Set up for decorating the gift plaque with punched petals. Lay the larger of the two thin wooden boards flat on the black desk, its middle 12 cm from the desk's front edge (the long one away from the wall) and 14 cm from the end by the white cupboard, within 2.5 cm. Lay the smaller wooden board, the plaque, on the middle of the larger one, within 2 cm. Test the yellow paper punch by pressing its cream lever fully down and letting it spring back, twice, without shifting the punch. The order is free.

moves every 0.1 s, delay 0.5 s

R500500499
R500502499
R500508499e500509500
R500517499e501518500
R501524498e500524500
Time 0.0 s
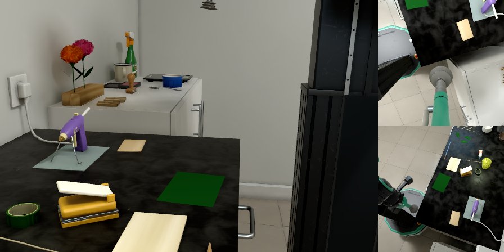C515 R513488509489599494406492534040e571367483

R500526499e498524501
R500524499e498523501
R500522499e499522500
R500521499e500521500
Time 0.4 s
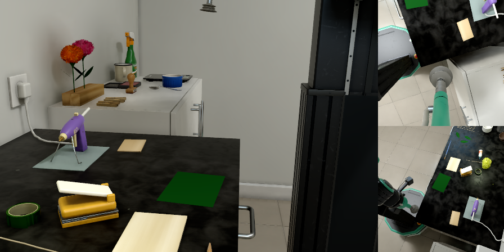C515 R512492509489599494406492534040e571371484

R501519499e501520499
R500512499e504516498
hold
R500499499
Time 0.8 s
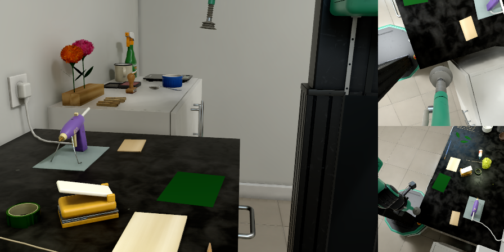C515 R512504509489599494406492534040e571381484

hold
hold
hold
R498505486506497499500
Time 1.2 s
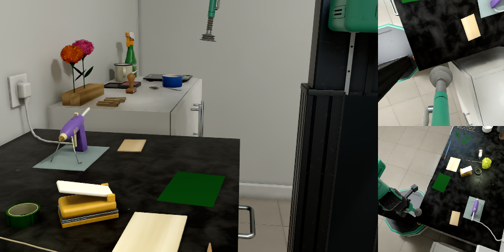C515 R512508509489599494406492534040e572387483

R496510472511493499500
R493515458510490502500
R492518451505487506500
R492520448502485507500
R492520447502485507500
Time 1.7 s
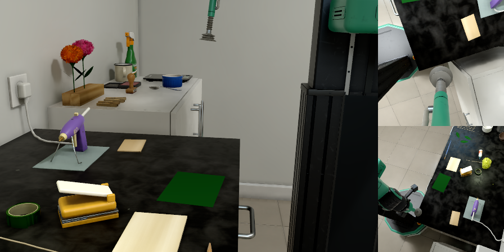C515 R512508509489599495406492534040e571387482

R492521446501485508500
R492520446500484508500
R492520446500484507500
R492520446499485507500
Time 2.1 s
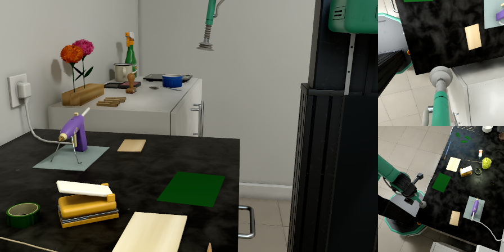C515 R509516488484599505402483514040e569387473

R492520447499486506500
R492519449499487504500
R492519446499487503500
R492520443500486502500
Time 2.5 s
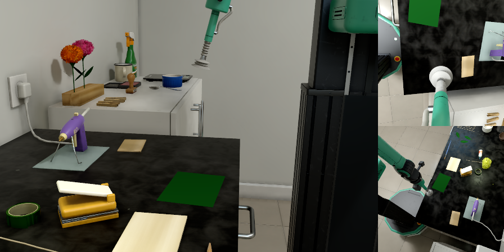C515 R507524469474597502404474494040e564390464

R493521443500487501500
R493521443500487501500
R493519444499488501500
R492519443499488501500
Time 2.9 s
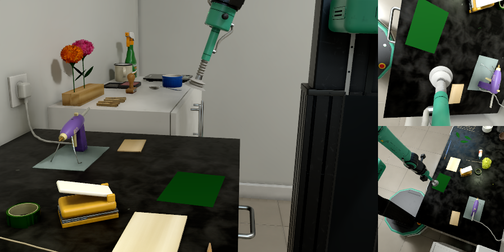C515 R503532448468595495409468475040e558396455

R492519444499489501500
R493520444499489501500
R493519445500490501500
R494518447500491501500
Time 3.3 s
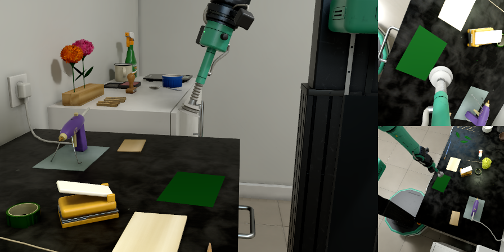C515 R500541426468594489416467458040e552405443

R495515456500493501500
R497511468499495501500
R499506482
hold
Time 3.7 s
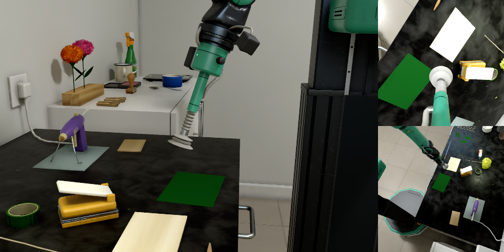C515 R497550403470594483424466445040e549416431

hold
hold
hold
hold
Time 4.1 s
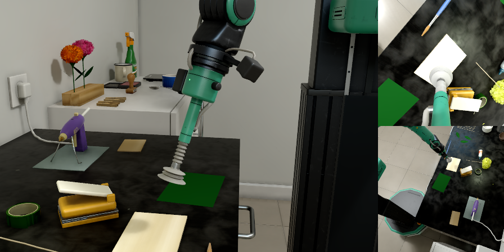C515 R495556386471594480429465438040e548424423

hold
R501499501
hold
hold
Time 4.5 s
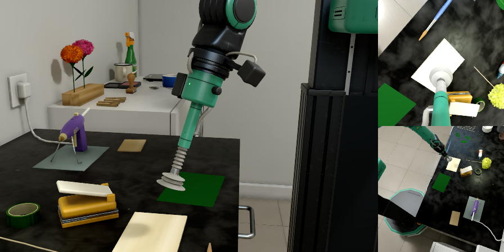C515 R495556386471594480430465438040e548424423

R496509500
R492519500
R489529499500501500500
R487533497500501500460
R489531497
R492523496
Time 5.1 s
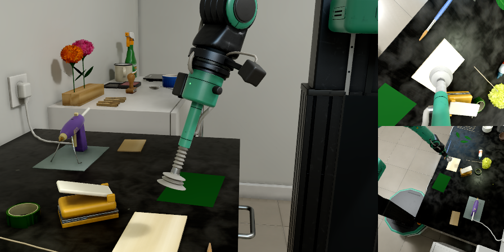C515 R494559386471594480430465438040e548425423

R495518497
R496514498
R498508499
R501502500
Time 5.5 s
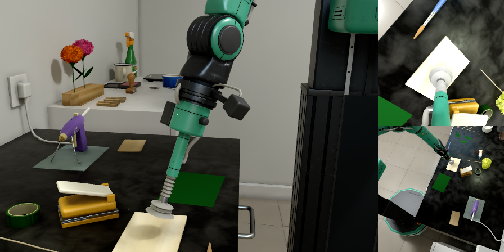C515 R489571384472594481429466439000e544438421

R502495501
R501487500
R497477497
R498470495
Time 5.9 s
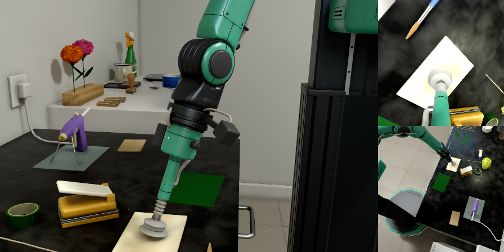C515 R487576383471594480429465439000e543445421

R498471498
R498477498
R498488499
hold
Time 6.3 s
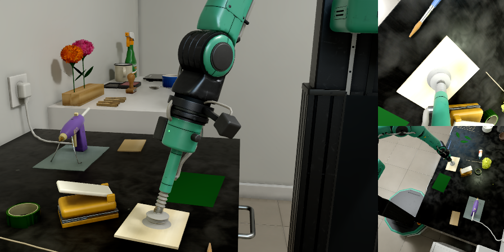C515 R488570384472594481429466439000e543441421

hold
hold
R499501499499500502500
R499499500
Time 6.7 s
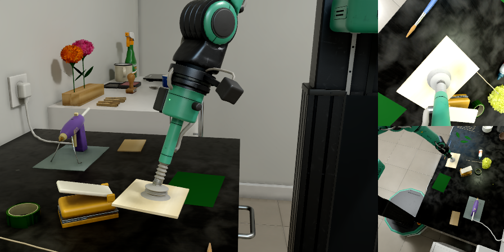C515 R488560384472594480429466439000e545432422

R500490506500502501500
R501480514500503500500
R503476528500504500500
R505478540500506500500
R507486549500509500500
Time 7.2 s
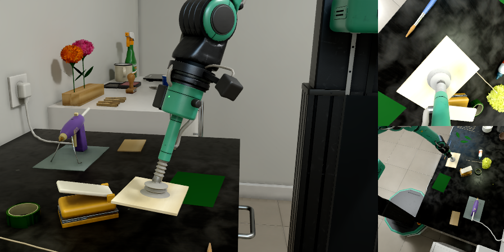C515 R488560384471594480429465439000e545432422

R507495553500510499500
R507500555501510499500
R506501556501510499500
R506501556500511500500
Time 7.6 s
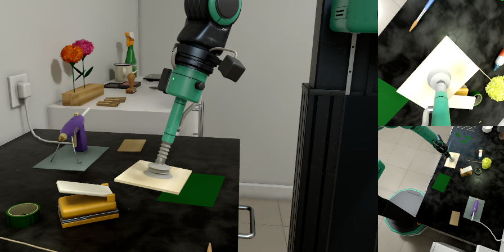C515 R489551395469593482426464443000e547421429

R506501557500512500500
R506501557501513499500
R507502557501513498500
R507501557501514497500
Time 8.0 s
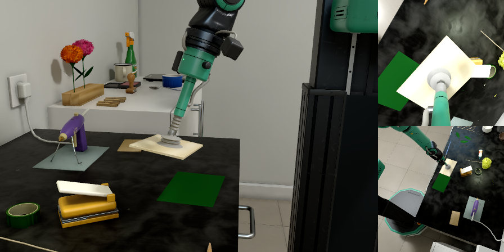C515 R493549417469594487417466455000e546414439

R508502556501514497500
R507502556501514496500
R508503557500515496500
R507504556500515496500
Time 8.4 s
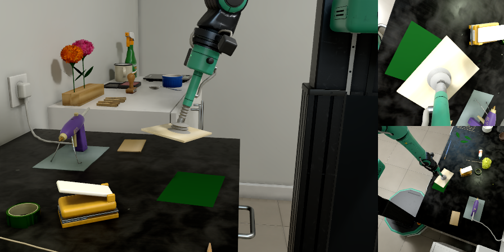C515 R496550437468595492411467468000e546411451

R508508554500514496500
R507519546500511496500
R505531534500508497500
R503540520500505498500
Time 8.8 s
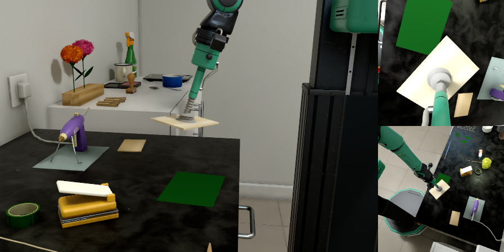C515 R499550464474596500404474490000e545410463

R501542508500502499500
R500540502
R499534499500500500500
R499524499
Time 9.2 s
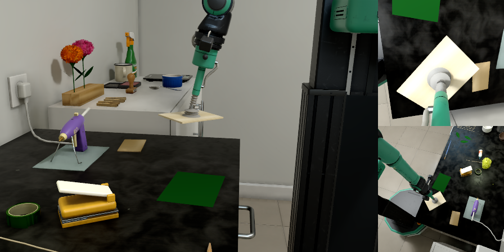C515 R502556481480598503402480505000e542417475

R499516499
R499508499
Re490501499
Re490501499
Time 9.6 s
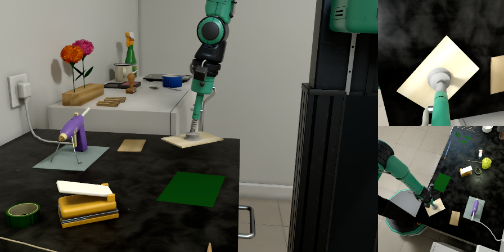C515 R503573484483598503402483508000e536431477

Re490500499
Re495502497
R499505495
R499505495500500500530
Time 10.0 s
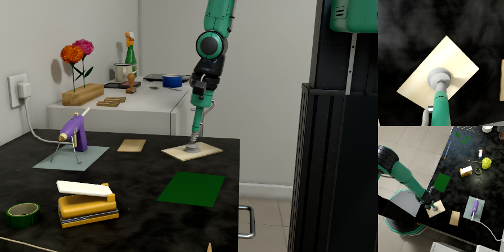C515 R502577485483599503402483508000e536434478

hold
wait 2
R500500495
R500489496501500502500
R500478497501500503500
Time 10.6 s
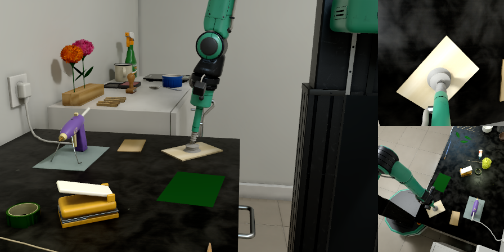C515 R502577485484599503402483508000e536434478

R498466499501500504500
R495459501501500505500
R486458504501500506500
R477465507501501507500
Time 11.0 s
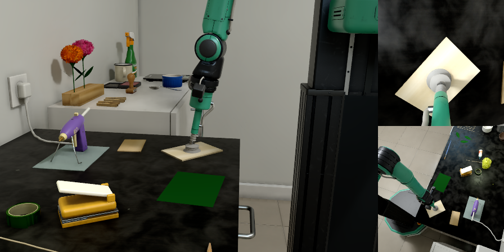C515 R502578485483599503402483508040e537433477

R465479510501501507500
R457492512501501506500
R454499513501501504500
R457500513501501503500
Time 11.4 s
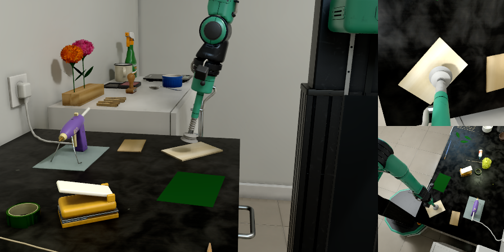C515 R500563485477597505403477508040e542420476

R467499510
R477499506501500502500
R489499503
hold
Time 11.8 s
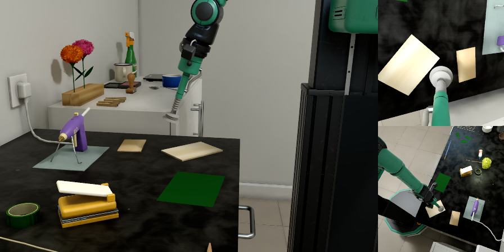C515 R482556490468594506406467509040e541421477

hold
hold
hold
hold
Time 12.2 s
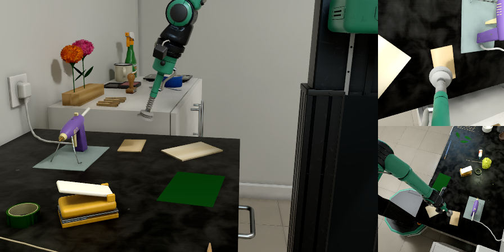C515 R472556493466594507407465509040e538426478

hold
R501499498
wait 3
R496509500
R492520502
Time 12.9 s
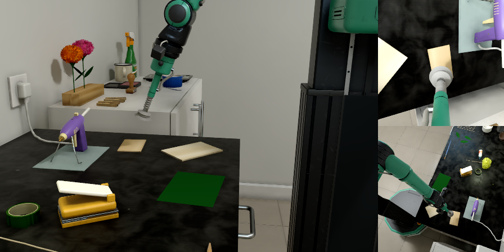C515 R472556493466594507407465509040e538426478

R489530504
R487533505500501500460
R489530503
R491523502
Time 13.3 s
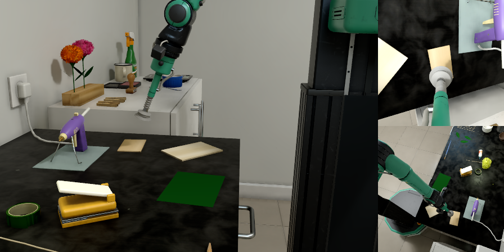C515 R471557493466594507407465509040e538427478

R494517501
R496514500
R498508500
hold
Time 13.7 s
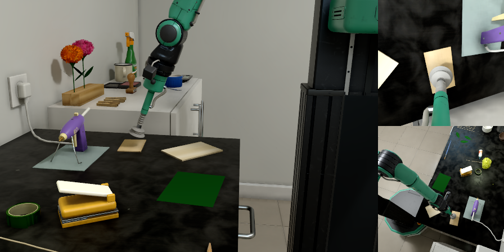C515 R465572495467594507407466510000e533441479

R502495499
R501487499
R498475500
R498468500
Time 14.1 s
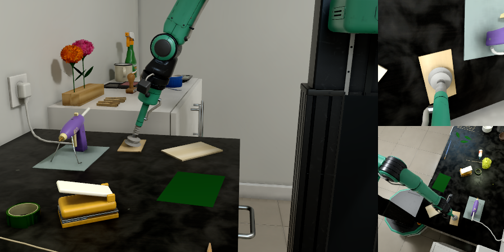C515 R463576495466594507407465510000e532447480

R498470500
R499477500
R499488500
R499496499
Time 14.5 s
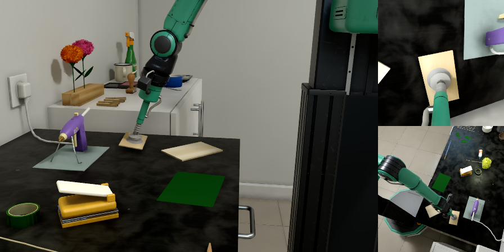C515 R464569495466594508407465510000e533443480

hold
hold
R499501500500500501500
hold
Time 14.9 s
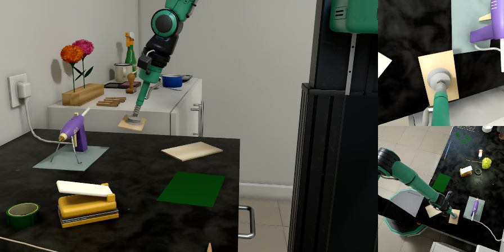C515 R464561495466594508407465510000e534434479

R505500498
R514499495
R527498491
R537497489500499499500
R544498487500499498500
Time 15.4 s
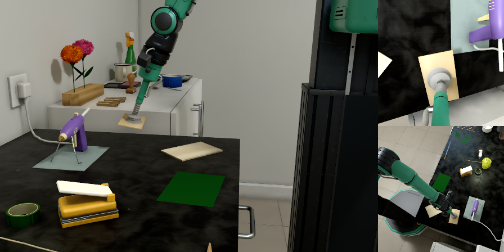C515 R464561495466594507407465510000e535434479

R546499487499500496500
R547502486499500494500
R546505486498499492500
R539515488498499492500
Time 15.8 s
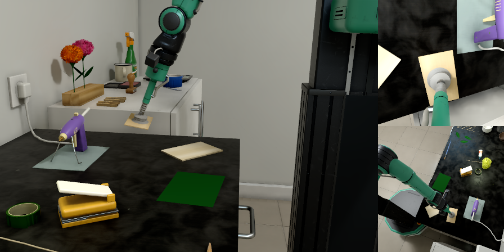C515 R472560493466594507407465510000e538428478

R526528492498500492500
R515535495499500494500
R505532497499500497500
R501524498500500499500
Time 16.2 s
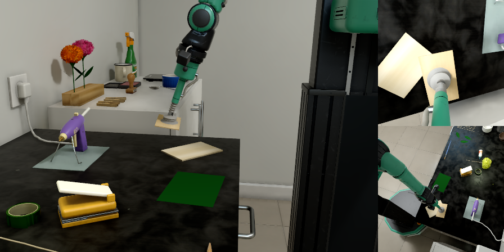C515 R493560488472596506405471509000e542421477

R500516499
R499510499
hold
hold
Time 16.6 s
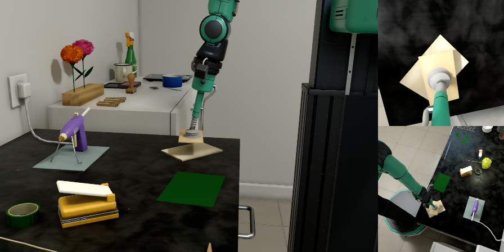C515 R503571485482598504402481510000e539430477

hold
R501505503501500500530
Re494500503
Re494500503
